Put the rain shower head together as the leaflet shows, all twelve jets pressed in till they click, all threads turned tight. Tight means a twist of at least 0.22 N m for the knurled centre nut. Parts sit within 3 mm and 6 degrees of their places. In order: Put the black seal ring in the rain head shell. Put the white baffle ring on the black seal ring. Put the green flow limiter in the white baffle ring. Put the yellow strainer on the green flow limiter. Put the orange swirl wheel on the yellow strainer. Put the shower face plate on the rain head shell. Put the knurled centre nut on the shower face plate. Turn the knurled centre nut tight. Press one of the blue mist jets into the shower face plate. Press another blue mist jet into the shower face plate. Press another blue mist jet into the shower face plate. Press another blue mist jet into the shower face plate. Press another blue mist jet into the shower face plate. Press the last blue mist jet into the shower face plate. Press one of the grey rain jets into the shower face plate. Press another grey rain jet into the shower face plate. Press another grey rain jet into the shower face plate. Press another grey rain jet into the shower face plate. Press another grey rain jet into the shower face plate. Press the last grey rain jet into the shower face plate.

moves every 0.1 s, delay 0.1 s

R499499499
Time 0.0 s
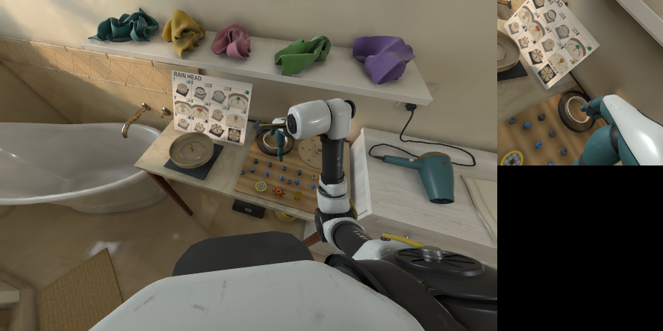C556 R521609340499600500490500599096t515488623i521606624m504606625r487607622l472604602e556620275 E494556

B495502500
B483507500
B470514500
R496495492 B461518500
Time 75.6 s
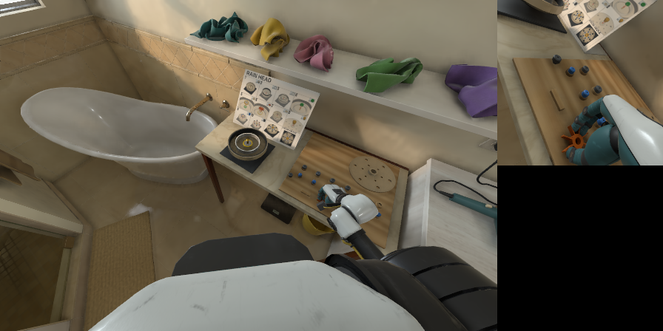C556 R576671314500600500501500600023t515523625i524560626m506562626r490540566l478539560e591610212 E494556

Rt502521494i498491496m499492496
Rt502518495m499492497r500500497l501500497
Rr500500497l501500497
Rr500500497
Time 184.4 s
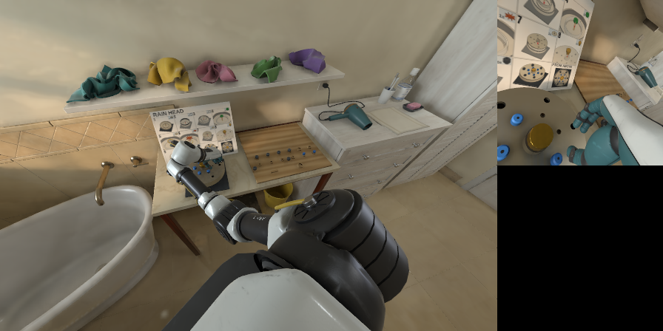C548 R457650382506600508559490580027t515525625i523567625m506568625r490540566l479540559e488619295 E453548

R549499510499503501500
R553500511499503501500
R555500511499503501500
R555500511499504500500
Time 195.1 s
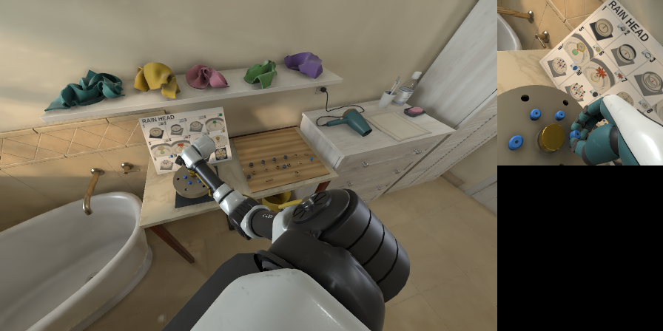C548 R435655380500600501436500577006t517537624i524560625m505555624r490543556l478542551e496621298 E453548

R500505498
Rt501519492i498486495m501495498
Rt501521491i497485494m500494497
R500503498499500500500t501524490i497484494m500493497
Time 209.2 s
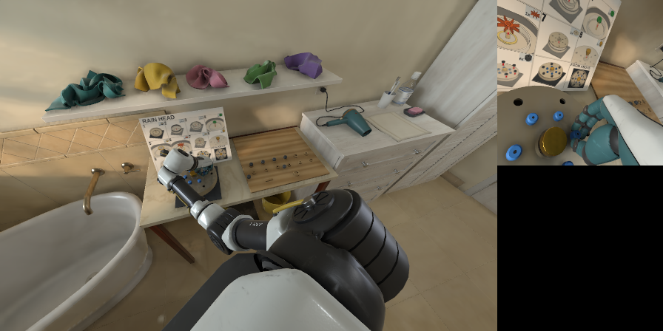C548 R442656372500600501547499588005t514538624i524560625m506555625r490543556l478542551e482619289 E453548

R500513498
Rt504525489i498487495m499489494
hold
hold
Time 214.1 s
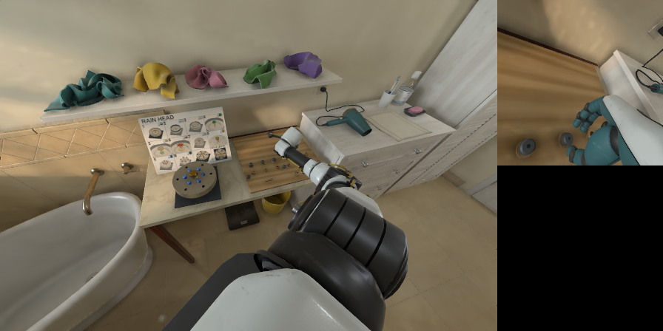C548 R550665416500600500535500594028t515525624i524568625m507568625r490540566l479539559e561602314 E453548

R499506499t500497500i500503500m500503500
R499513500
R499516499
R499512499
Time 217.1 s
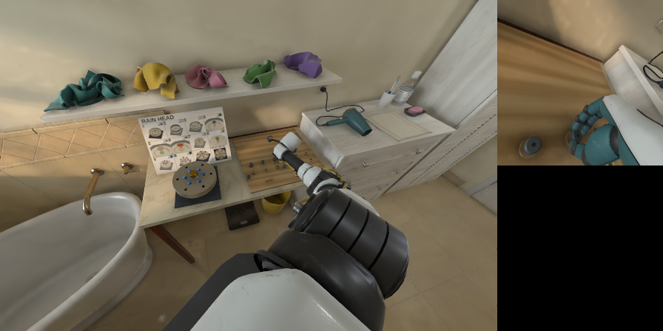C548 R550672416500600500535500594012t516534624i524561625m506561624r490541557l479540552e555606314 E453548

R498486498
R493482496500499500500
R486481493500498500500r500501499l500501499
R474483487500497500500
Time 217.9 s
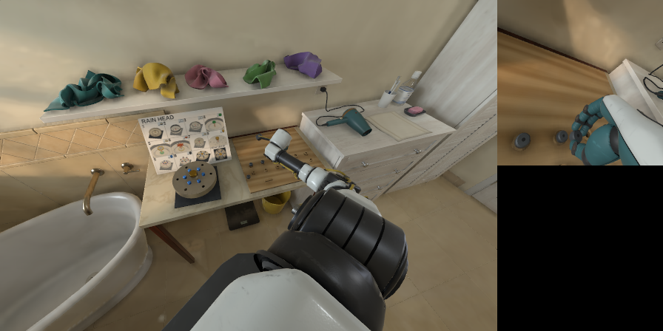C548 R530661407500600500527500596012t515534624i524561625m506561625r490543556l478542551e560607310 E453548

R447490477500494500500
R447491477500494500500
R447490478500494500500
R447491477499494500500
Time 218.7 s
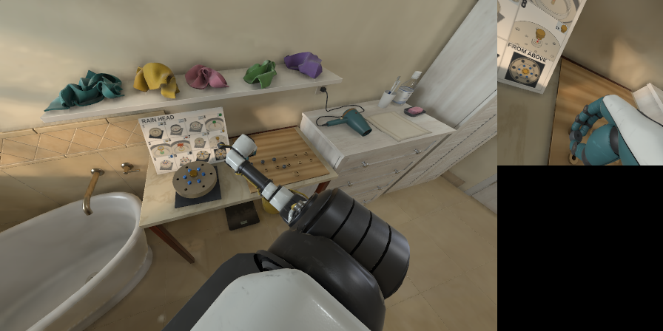C548 R487655389500600500511500599012t515534624i524561625m506561625r490543556l478542551e530625300 E453548

R447490476500494500500
R448491477500494500500
R448492477500494500500
R453495479500494501500
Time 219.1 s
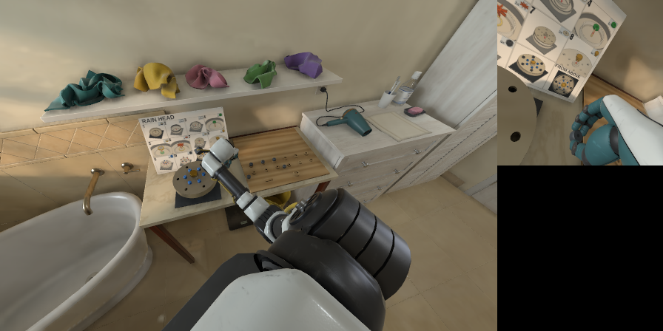C548 R466651380501600500502500600012t515534624i524561625m506561625r490543556l478542551e510628293 E453548

R460498482500495501500
R468502485500496500500
R475503488
R486502492500499500500
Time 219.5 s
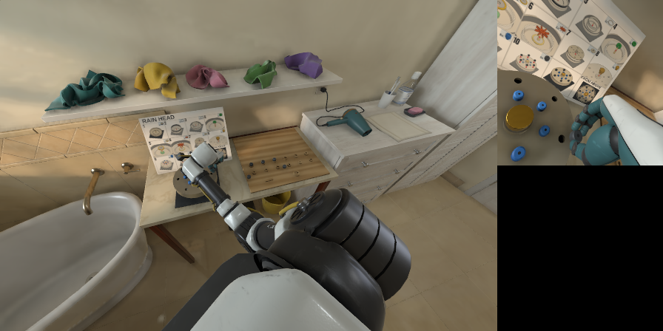C548 R452652374500600500497500600012t515534624i524561625m506561625r490543556l478542551e498627288 E453548

hold
Rt502523491
hold
hold
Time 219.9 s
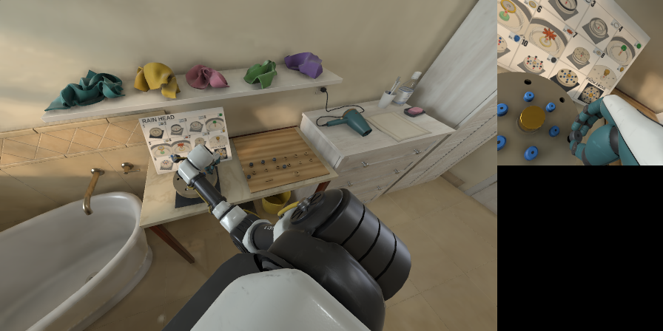C548 R450653374500600500497500600012t515534624i524561625m506561625r490543556l478542551e497627287 E453548

R500501499
R500503499
R500505499
R500504498
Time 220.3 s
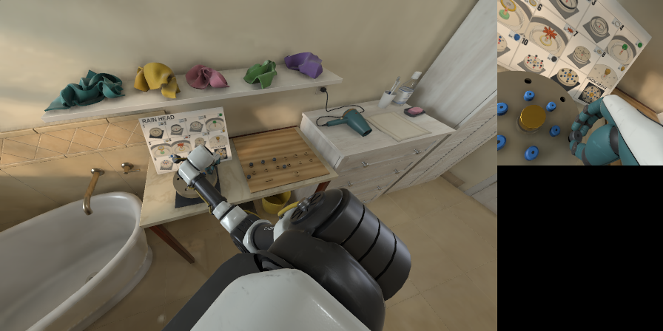C548 R450654374500600500496500600012t515534624i524561625m506561625r490543556l478542551e498627287 E453548

R500504498
R500505498
hold
hold
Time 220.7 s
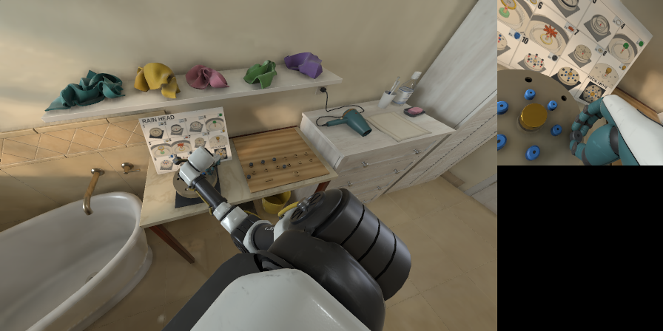C548 R450655374500600501497499600012t515534624i524561625m506561625r490543556l478542551e498627287 E453548

hold
R500507499
R500510499
R500513498
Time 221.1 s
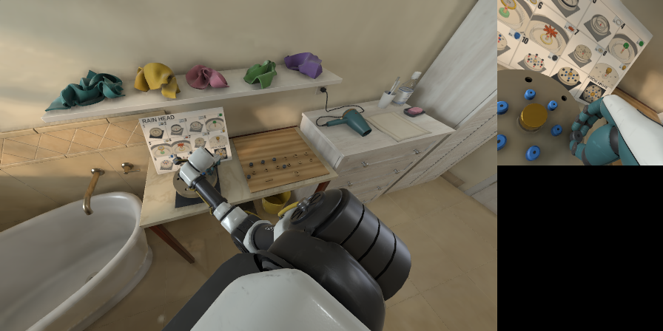C548 R450656375500600501497499600012t515534624i524561625m506561624r490543556l478542551e498627288 E453548

R501514498
R500513499
Rt503524490i498488496
hold
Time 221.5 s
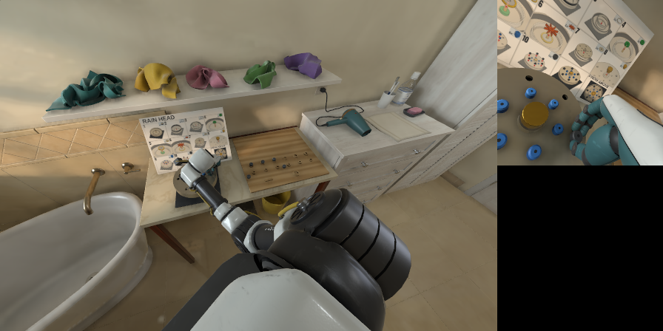C548 R450657375499600501497499600012t515534623i524561625m506561624r490543556l478542551e498627288 E453548

hold
R500508499t501513496i499494498m500494498
R500504498t500500501i499500500m500499500
R500501498t500498500i500502500m500502500
R500497498t500496500i500504500m500504500
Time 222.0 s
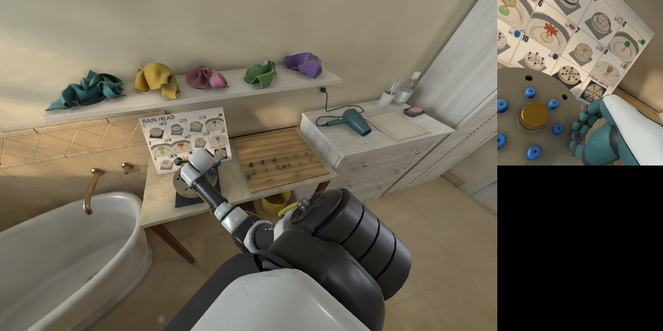C548 R450657374500600500497500600015t515532624i524562625m506562625r490543556l478542551e498627287 E453548

R500490499t500490500i500509500m500509500r500499502l500499501
R499483502502500500500t500490500i500510500m500510500r500497503l501497503
R499483510507500501500t500494500i500505500m500505500r500498506l500499504
R500489516510500500500r500499504l501499503
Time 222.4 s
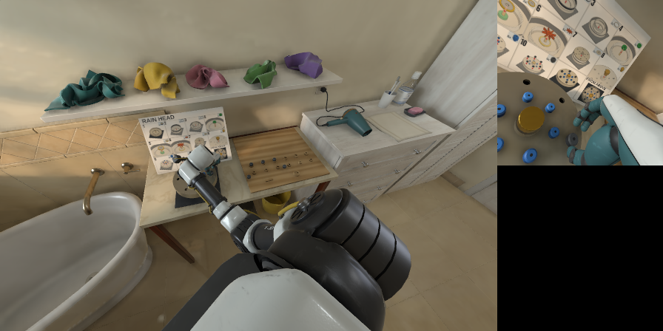C548 R450652376500600504497496600035t515522624i524572625m506572625r490540560l478540554e498627288 E453548

R500497513507500500500r500500503l500501504
R500502506503500500500m500500501r500500502
R500507500r500500502l500500503
R501510498501500500500r500500502
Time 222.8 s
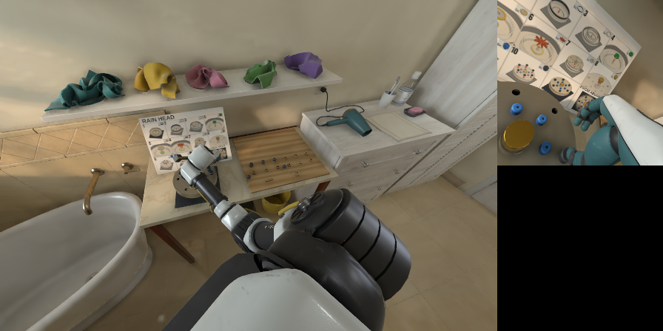C548 R450653380500599510497490599034t515522624i524571625m506572625r490540563l478540558e498627288 E453548

R500508498r500500502
R500507498t501500501r500500502
R500501500l501499501
R502494500
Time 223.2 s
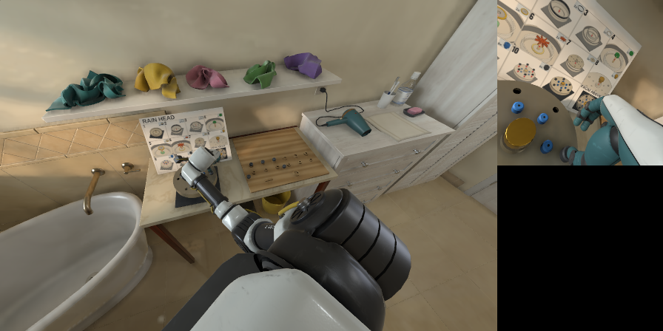C548 R450653381499599510496490599033t515523624i524571625m506572626r490540566l478539559e498627289 E453548

R509491501
R518491502500499500500
R532496504499498500500
R543501506499498500500
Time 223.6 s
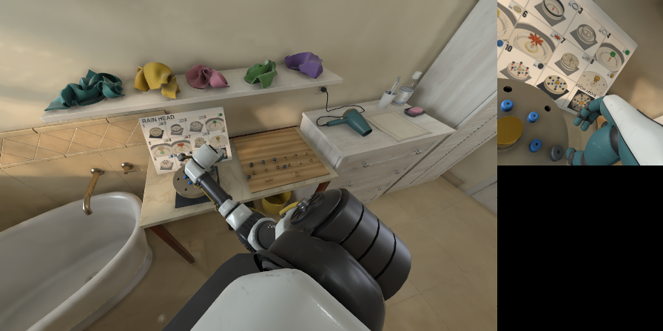C548 R458651381500600510495490599035t515522625i524571625m506572626r490540566l479539560e505628290 E453548

R551505508499498500500
R554507510498498500500
R555507510498498500500
R555506510498498500500
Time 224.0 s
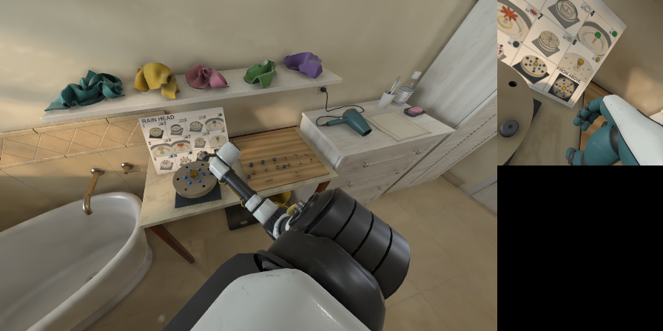C548 R479654385499600507492493599035t515522625i524571625m506572626r490540566l479539560e529628295 E453548

R555506509499498500500
R554506509499498500500
R555507509498498499500
R555507510498498499500
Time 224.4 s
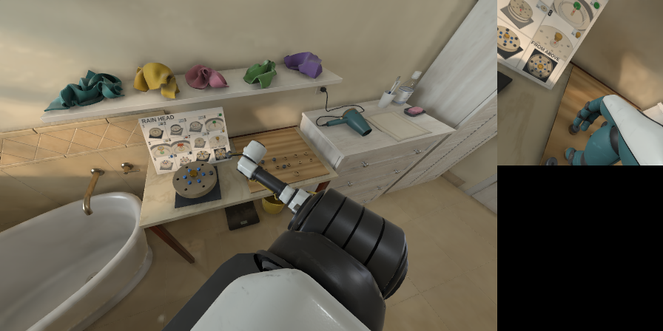C548 R502658389500600505489495599035t515522625i524571625m506572626r490540566l479539560e557616301 E453548

R555507510498498500500
R555507510498498500500
R555507510499498500500
R554507510499498500500
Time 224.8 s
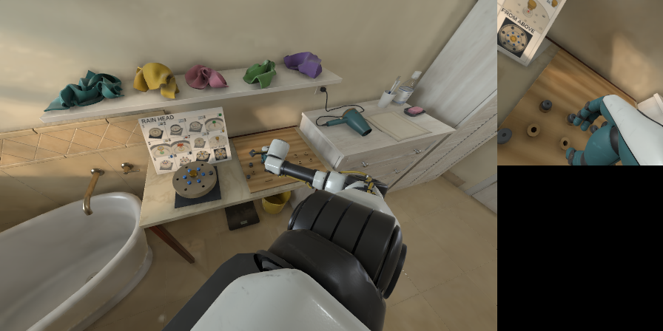C548 R525662393500600503486497599035t515522625i524571625m506572626r490540566l479539560e578593306 E453548

R548505509499498500500
R541504508499498499500
R533503506499499499500
R525501504499499500500
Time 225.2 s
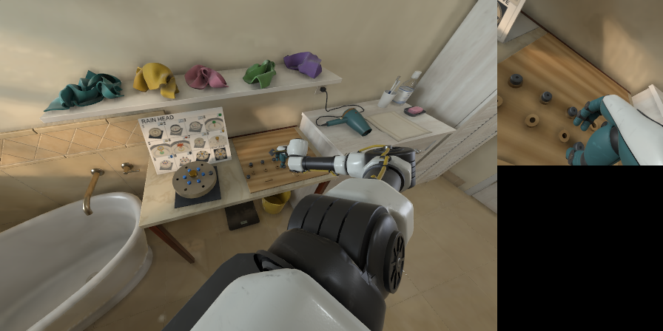C548 R542665397500600501484499599035t515522625i524571625m506572626r490540566l479539560e583576312 E453548

R514499501
hold
hold
hold
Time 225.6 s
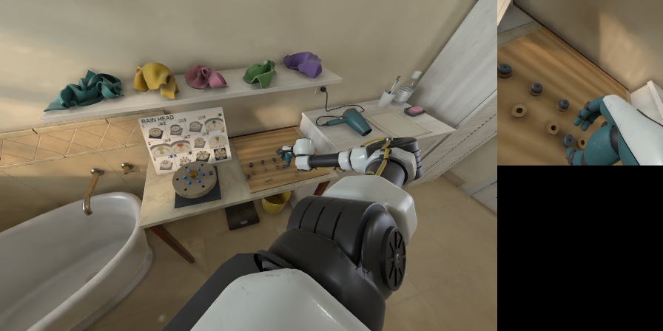C548 R546665398500600500483500599035t515522625i524571625m506572626r490540566l479539560e583573313 E453548

hold
hold
R500497497
hold
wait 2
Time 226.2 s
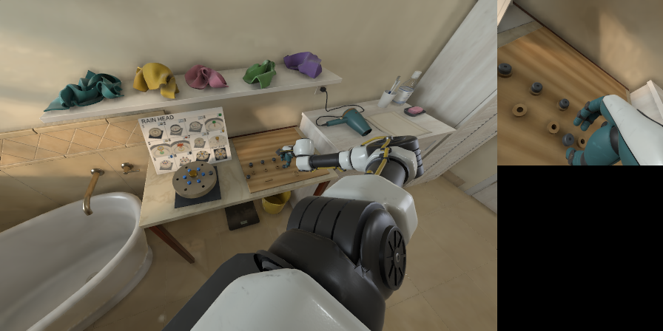C548 R546665397499600500483500599035t515522625i524571625m506572626r490540566l479539560e583572313 E453548

R500504499t500506500i500496501m500495500
R500512498
R499516497t500506500i500495500m500494500
R499513498t500505500i500493500m500494500
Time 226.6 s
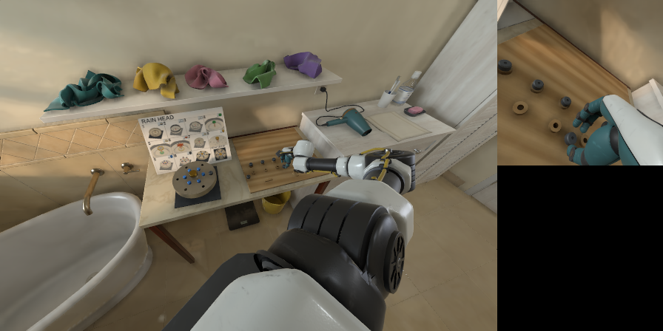C548 R546669397499600500483500599024t516528625i524567626m506566626r490540566l479539560e582583308 E453548

R499507498t499505500i500493500m500494500
Rt499505500i500494500m500494500
Rt500503500i500493500m500494500
R499498499t501507498i499496499m500497499
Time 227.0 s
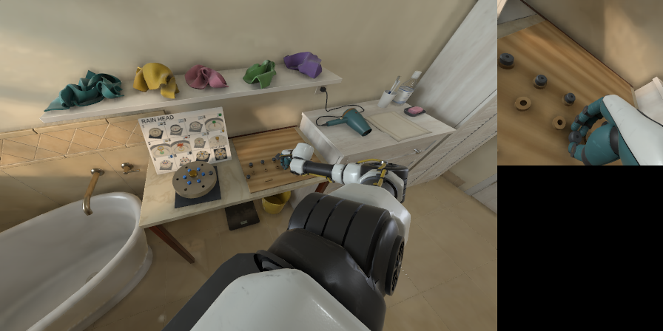C548 R546672397500600500483500599015t515530625i524560626m506561626r490540566l479539560e581587307 E453548

Rt502518494i498492497m500493496r500501498l500500498
Rt503527489i497489495m500490494r500500497
Rt503527488i498487494m499488493r500500497l501500497
Rt503526489r500500497
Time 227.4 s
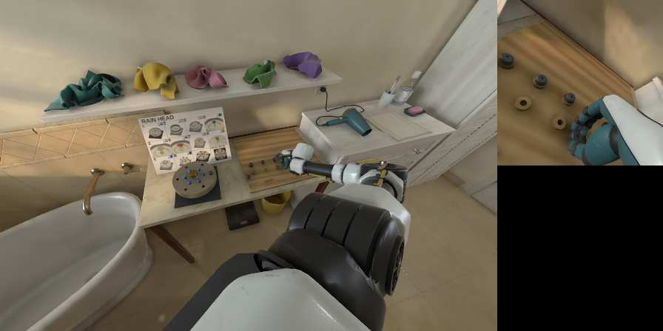C548 R546672397500600500483500599012t515534624i524560626m506561625r490540563l479539557e581588306 E453548

Rt503525490r500500497l501501497
Rr500500497
Rr500500497l500500498
R499498499t502518494i497491497m501491497r500501497l500500498
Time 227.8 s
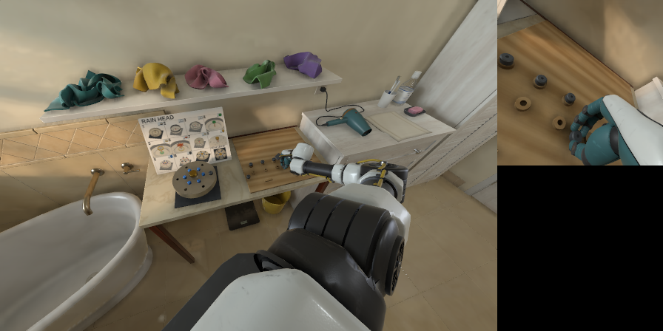C548 R546672397500600500483500599012t515533624i525560625m505560625r490540560l479540554e581588306 E453548

Rt502517494m501492497l500500498
R499498499r500501498l500501498
Rm499491496
hold
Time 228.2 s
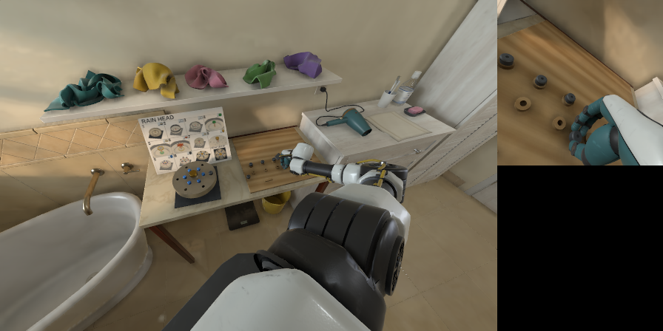C548 R546672397500600500483500599013t515533624i524560625m506561625r490541557l479540552e581588306 E453548

R499498499r499501499l500501499
R499494499
R499488499
R494485498t501517494r500502499
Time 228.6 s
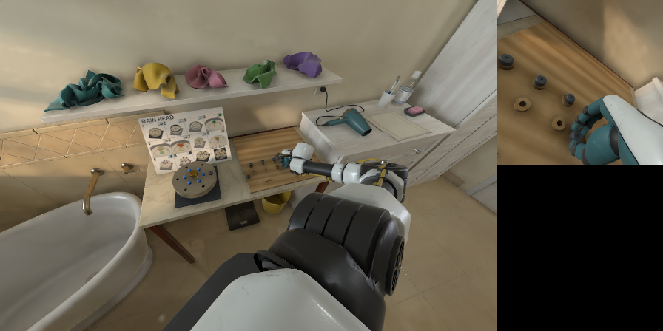C548 R546670397500600500483500599013t515533624i524560625m506561625r490542556l478541551e582585307 E453548

R485487497500499500500
R475489496500497500500
R464490496500496500500
R455489495500495499500
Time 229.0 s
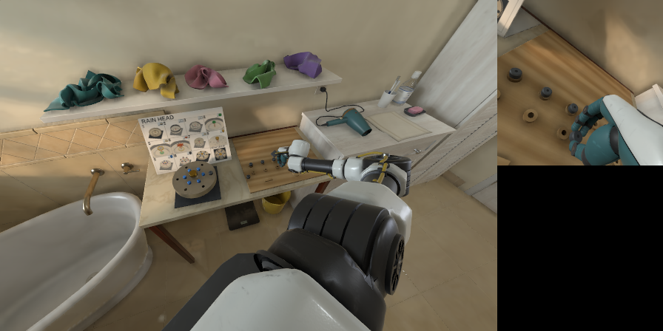C548 R537666397500600501480499598013t515533624i524560625m506561625r490543556l478541551e581585308 E453548

R447488494500495500500
R444487494500494500500
R442488494500494500500
R442488495500494500500
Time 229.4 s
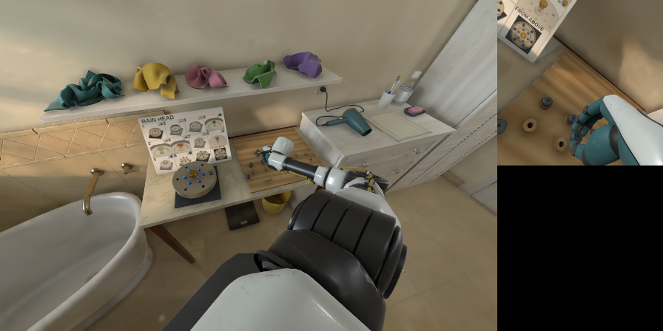C548 R515662395500600500472500596013t515533624i524560625m506561625r490543556l478541551e570602306 E453548

R442488495500494500500
R442487495500494500500
R443487494500494500500
R443488494500494500500
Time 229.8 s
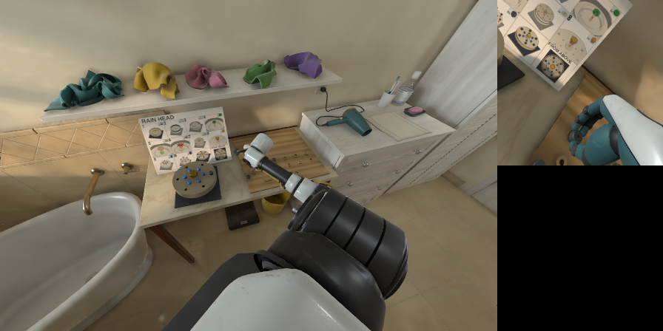C548 R492657393500600500464500593013t515533624i524560625m506561625r490543556l478541551e548617305 E453548

R442488494500495500500
R443488494500495500500
R443487494500494500500
R443488494501494500500
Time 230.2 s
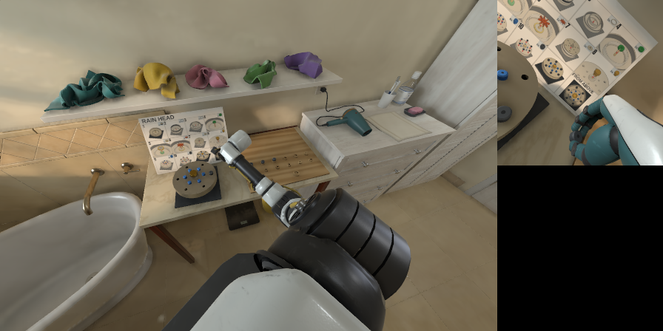C548 R468653391500600500457500590013t515533624i524560625m506561625r490543556l478541551e523623305 E453548

R443490494501494500500
R447495494500495500500
R452499495500495500500
R460503495500496500500
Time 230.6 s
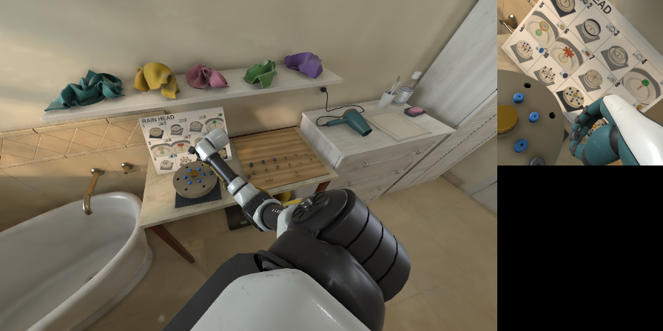C548 R446651389500600500450500586013t515533624i524560625m506561625r490543556l478541551e502620304 E453548

R469504496501497500500
R480503496501498500500
R491500497
hold
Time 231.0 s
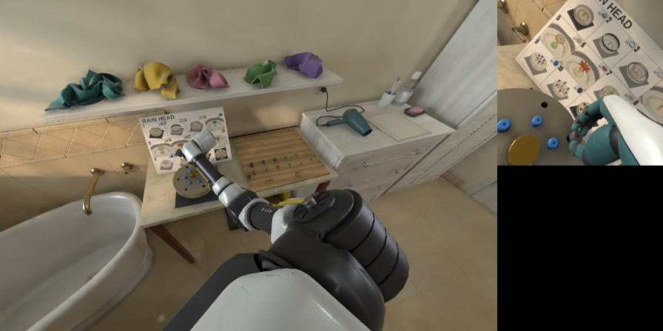C548 R437653388501600500447500585013t515533624i524560625m506561625r490543556l478541551e494618303 E453548

R500498499
hold
R500499499
R500501499
R501503499
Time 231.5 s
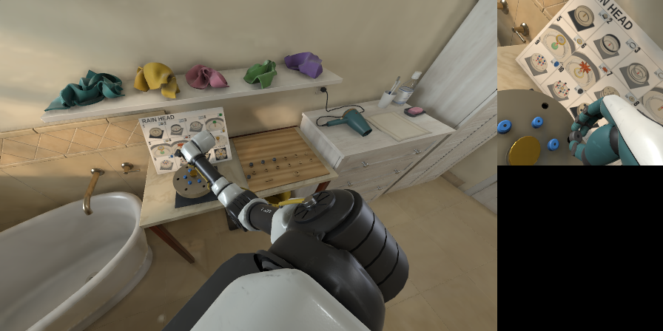C548 R437653389500600500447500585013t515533624i524560625m506561625r490543556l478541551e494618303 E453548

R501504499
R501504499
R500504499
R500505499t502518494i499490496m500490495
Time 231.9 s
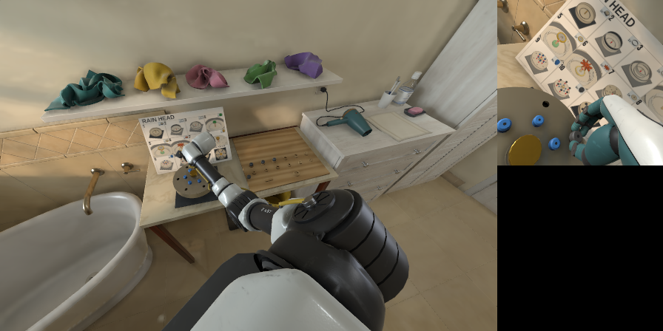C548 R437655389500600500447500585013t515533624i524560625m506561625r490543556l478541551e494618303 E453548

Rt502521493i498488496m500489495
Rt502524491i498488496m500488495
Rt503526490m500488495
hold
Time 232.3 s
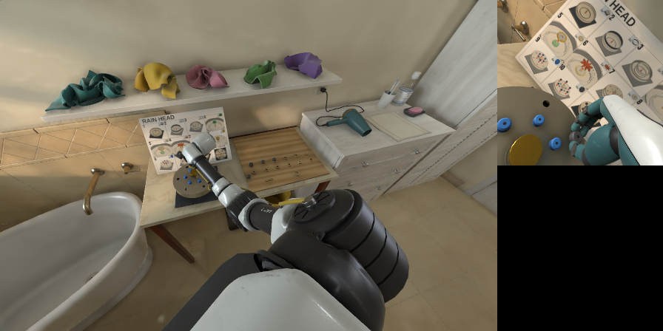C548 R437655389500600501447499585012t515532624i524559625m506560625r490543556l478541551e494618303 E453548

Rm499488494
R500505498
R500508498
R500511498
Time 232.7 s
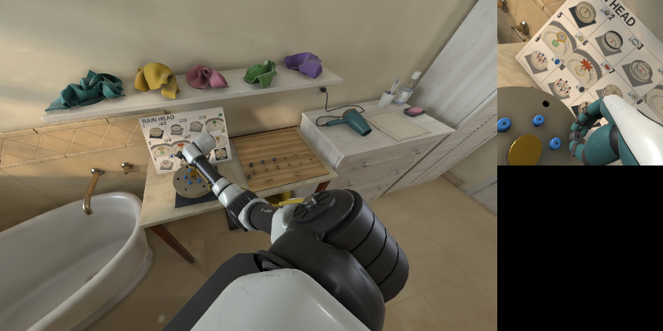C548 R437655389500600501447499585012t515532624i524559625m506560624r490543556l478541551e494618303 E453548

R500514498
R500514498
R500512499
hold
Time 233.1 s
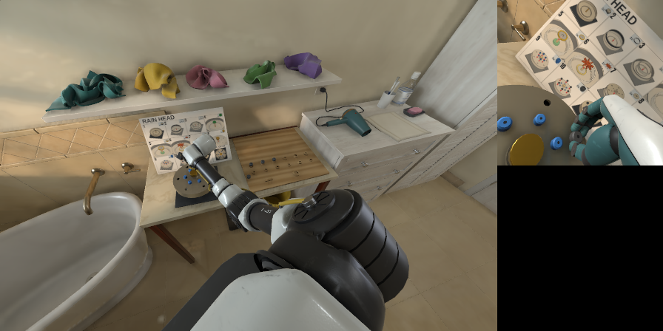C548 R436657390500600501447499585012t515533624i524559625m506560624r490543556l478541551e494618304 E453548

hold
R500508499t501514496i499494498m500494498
R500505498t500501500i500499500m500499500
R500501498t500498500i500502500m500502500
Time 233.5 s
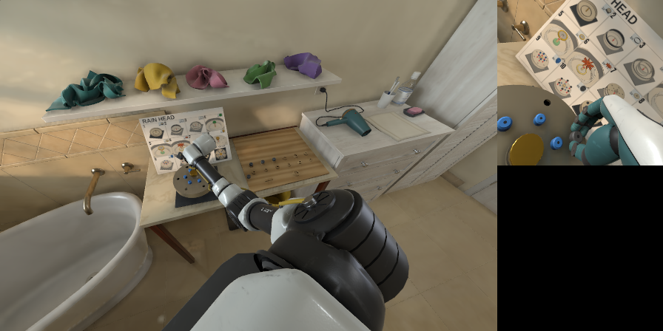C548 R437657390500600501447499585013t515532624i524559625m506560625r490543556l478541551e494618304 E453548

R500497498t500496500i500504500m500504500
R500490499t500491500i501512500m500510500r500499502l500499501
R498484501502500501500t500490500i500512500m500510500r500496504l501498505
R494483507505500504500t500494500i499507500m500506500r500499505l500499504
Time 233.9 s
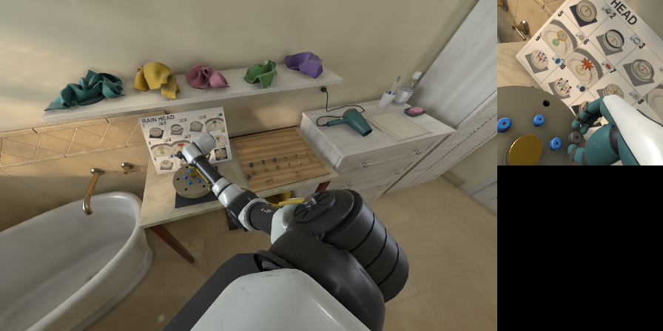C548 R437654389500600501447499585032t515523624i525570625m506570625r490541558l478540553e494617303 E453548

R491488512508500505500t500499500r500499503l500499503
R493495510506500504500r500501504l500500502
R496502504503500502500
R499508500r500501503l501500502
